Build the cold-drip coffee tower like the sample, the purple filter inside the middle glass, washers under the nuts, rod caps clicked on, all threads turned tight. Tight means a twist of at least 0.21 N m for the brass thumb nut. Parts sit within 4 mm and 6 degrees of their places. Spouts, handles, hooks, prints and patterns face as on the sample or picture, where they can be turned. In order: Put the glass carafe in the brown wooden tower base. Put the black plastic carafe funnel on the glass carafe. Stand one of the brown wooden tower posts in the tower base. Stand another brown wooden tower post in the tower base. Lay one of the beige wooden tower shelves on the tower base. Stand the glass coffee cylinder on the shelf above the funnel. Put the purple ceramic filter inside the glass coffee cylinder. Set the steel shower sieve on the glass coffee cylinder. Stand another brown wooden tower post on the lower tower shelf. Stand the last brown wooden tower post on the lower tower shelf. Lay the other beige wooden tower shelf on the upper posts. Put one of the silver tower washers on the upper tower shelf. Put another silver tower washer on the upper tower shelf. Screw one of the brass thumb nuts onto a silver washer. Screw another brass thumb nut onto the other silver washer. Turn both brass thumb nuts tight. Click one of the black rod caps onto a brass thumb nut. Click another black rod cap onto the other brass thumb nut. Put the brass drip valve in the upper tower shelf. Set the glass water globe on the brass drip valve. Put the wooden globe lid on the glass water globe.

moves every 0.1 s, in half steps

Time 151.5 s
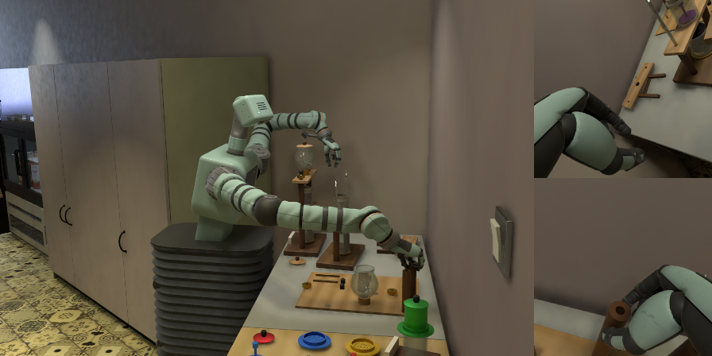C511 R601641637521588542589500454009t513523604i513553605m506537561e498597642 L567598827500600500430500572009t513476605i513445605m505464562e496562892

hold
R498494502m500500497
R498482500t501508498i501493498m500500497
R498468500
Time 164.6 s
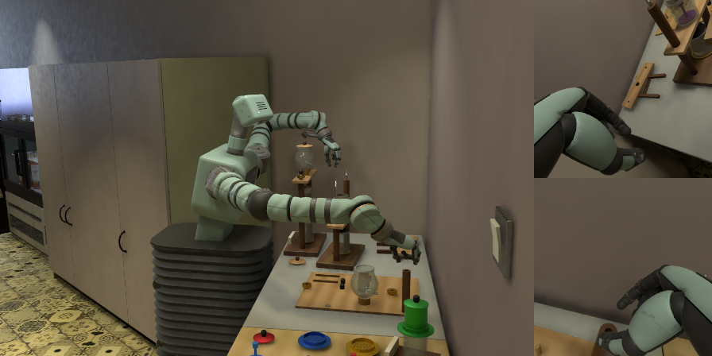C511 R592630619521588542589500454020t513517605i513562606m505536562e494592640 L567598827500600500430500572009t513476605i513445605m505464562e496561892

hold
hold
R496496503
hold
R498498502
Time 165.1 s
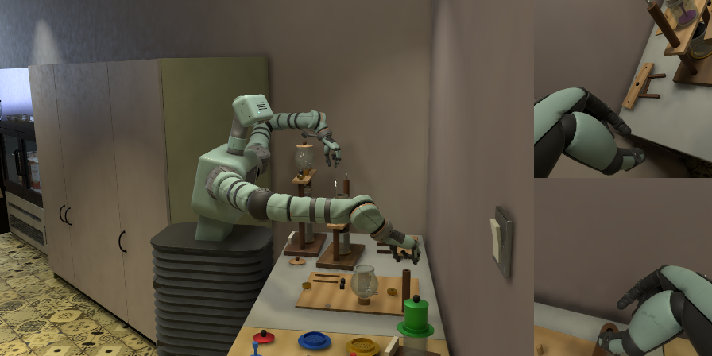C511 R592630619521588542589500454020t513517605i513562606m505536562e493592639 L567598827500600500430500572009t513476605i513445605m505464562e496561892

R498508500e507500503
R498518500500500498500
R498526500
R498532500
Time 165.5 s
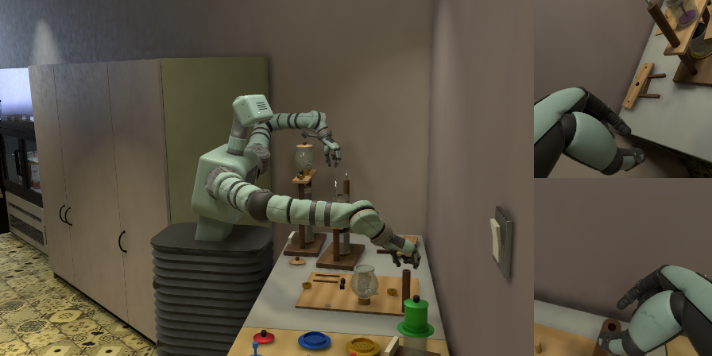C511 R592634619522588542589500454020t513517605i513562606m505536562e493593639 L567598827500600500430500572009t513476605i513445605m505464562e496562892

R498532500
R498528502
R498520502
R498512500
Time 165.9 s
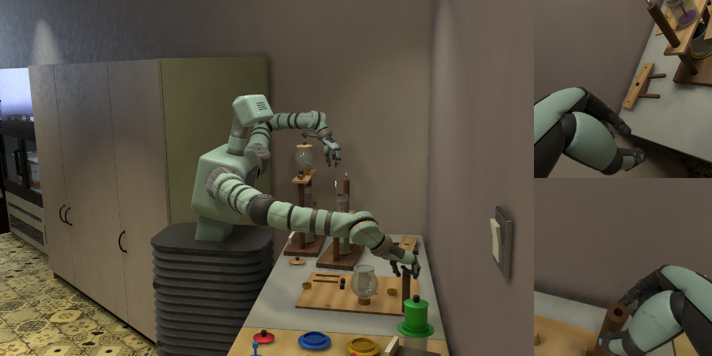C511 R592641619522588542589500454020t513517605i513562606m505536562e494597640 L567598827500600500430500572009t513476605i513445605m505464562e496562892

hold
hold
hold
Rt500506500i500494500
Rt500511500
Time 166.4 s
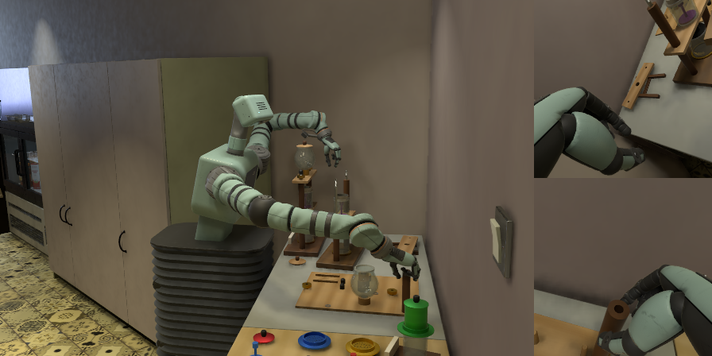C511 R592641619522588542589500454018t513518605i513561606m505536562e494597640 L567598827501600500430500572009t513476605i513445605m505464562e496562892

Rt500505500i500493500
Rt500504500i500493500
Ri500496499
Rt501506498i501494498m500500499
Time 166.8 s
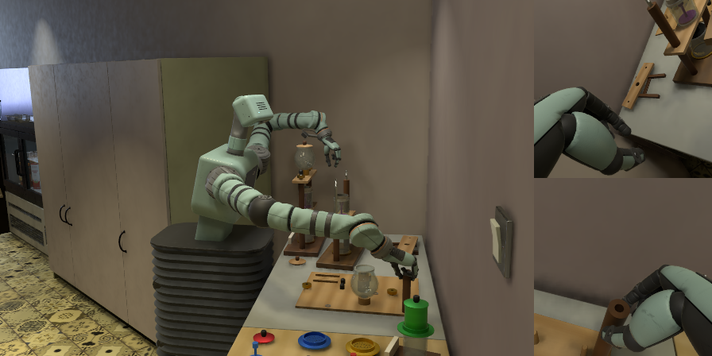C511 R592641619522588542589500454009t513524605i513555606m505536562e494597640 L567598827500600500430500572009t513476605i513445605m505464562e496562892

Rt501509497i501492497m500500497
hold
Rm500500497
Rm500500497
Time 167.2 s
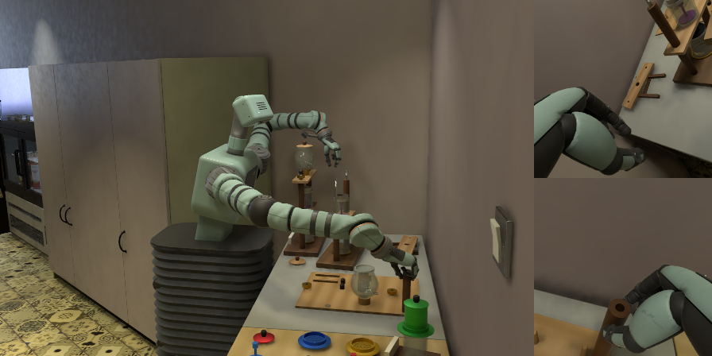C511 R592642619522588542589500454007t513525604i513554605m505536559e494597640 L567598827500600500430500572009t513476605i513445605m505464562e496562892

hold
Rm500500497
hold
R498490502
R498476502m500500498
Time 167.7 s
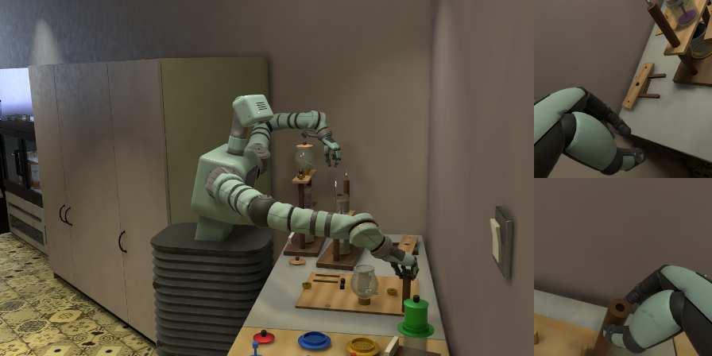C511 R592641619522588542589500454007t513525604i513554605m505536555e494597640 L567598827500600500430500572009t513476605i513445605m505464562e496562892

R496460503
R496448503
R495438507500498500500m500501499
R495428515500492500500
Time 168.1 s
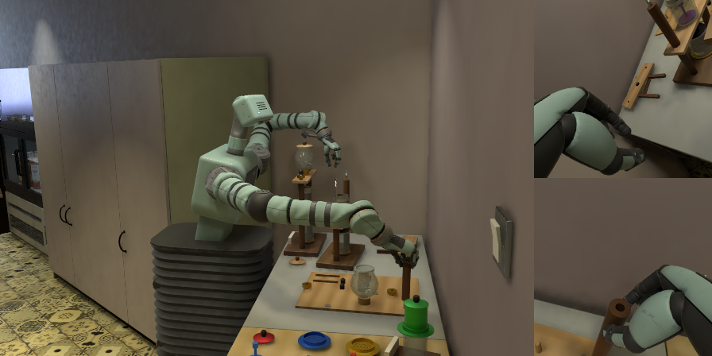C511 R592631620522588542589500455007t513525604i513554605m505537554e493592639 L567598827500600500430500572009t513476605i513445605m505464562e496562892

R491418528500488500500
R485410543500486500500
R479406555500486500500e481454495
R477406563500486500500
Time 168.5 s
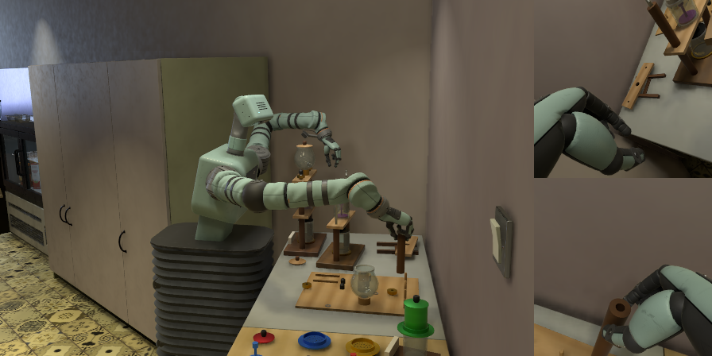C511 R589613628518589543593499463008t513525604i513554605m505537553e489584638 L567598827500600500430500572009t513476605i513445605m505464562e496561892

R476410569502486500500
R476416571502484500500
R477418573500484500500
R475420576500484500500
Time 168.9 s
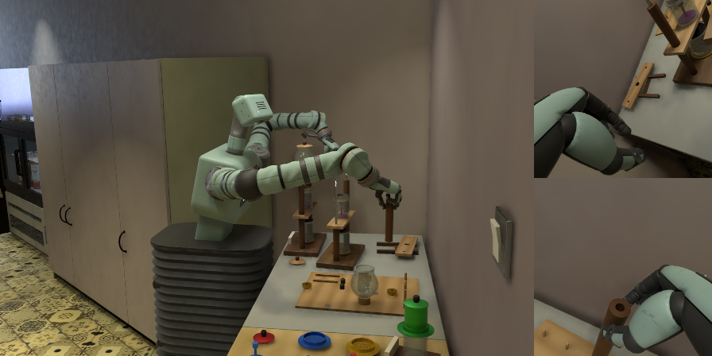C511 R584595643513589544596499474008t513525604i513554605m505537553e485576638 L567598827500600500430500572009t513476605i513445605m505464562e496561892

R471422578502484500500
R472424582502484500500
R472426582500486500500
R470428583500486500500
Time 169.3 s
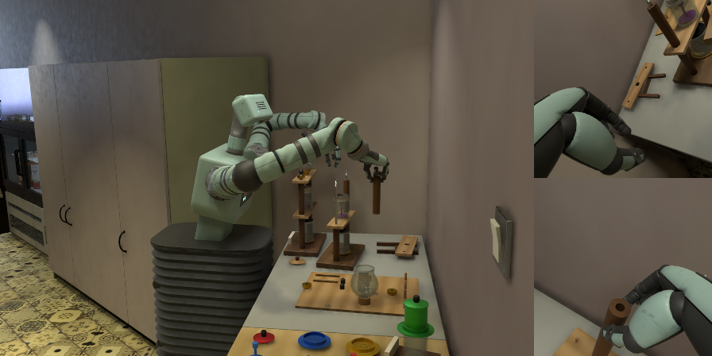C511 R578578661508589545599499484008t513525604i513554605m505537553e483570638 L567598827500600500430500572009t513476605i513445605m505464562e496561892

R470432585502484500500
R471434587502484502500
R469436587500486502500
R467440589500486500500
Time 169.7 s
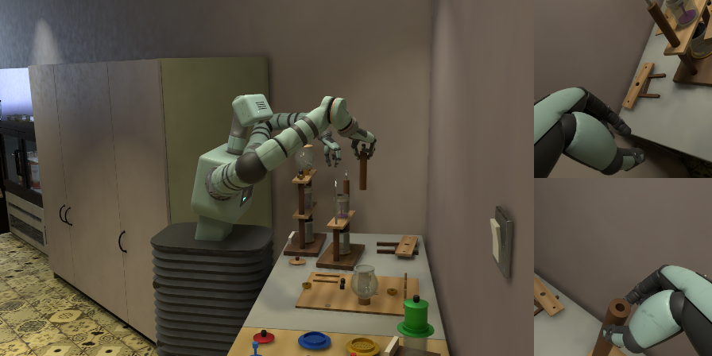C511 R571564680503589546600499495008t513525604i513554605m505537553e486565641 L567598827500600500430500572009t513476605i513445605m505464562e496561892

R468444591502484500500e515470518
R466448593502484500500e522470520
R466452593500486500500e526474522
R464460594500486500500
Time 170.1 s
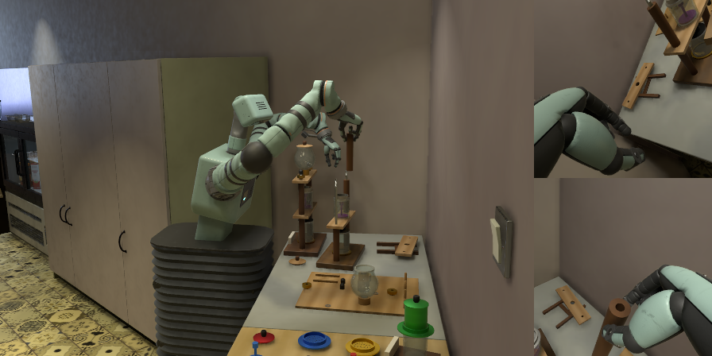C511 R564554700498589546600499506008t513525604i513554605m505537553e490558645 L567598827501600500430500572009t513476605i513445605m505464562e496561892

R467472587502486500500t499508498
R470488572502488500500
R477506553502490500500
R486522533
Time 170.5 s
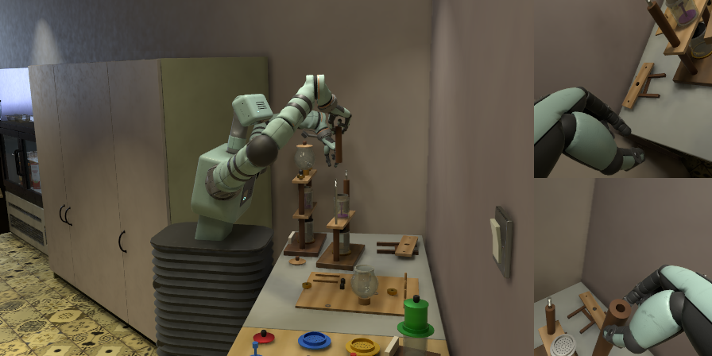C511 R558551716494589546599499515008t512525604i513554605m505537553e494555648 L567598827500600500430500572009t513476605i513445605m505464562e496561892

R491530518500496500500
R495532505
R498524498
R498510498
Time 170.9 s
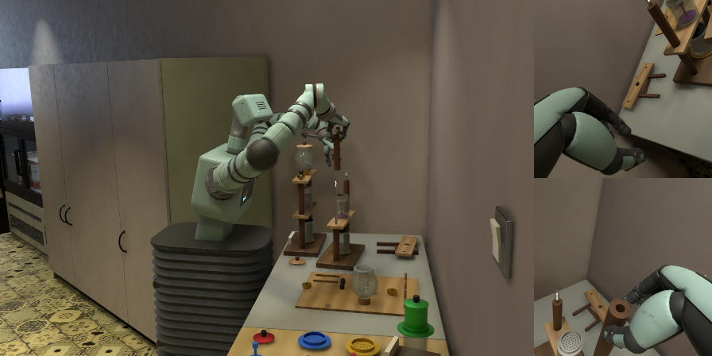C511 R557558719493589546599499517008t511525604i513554605m505537553e494558647 L567598827500600500430500572009t513476605i513445605m505464562e496561892

Rt502508498
hold
hold
hold
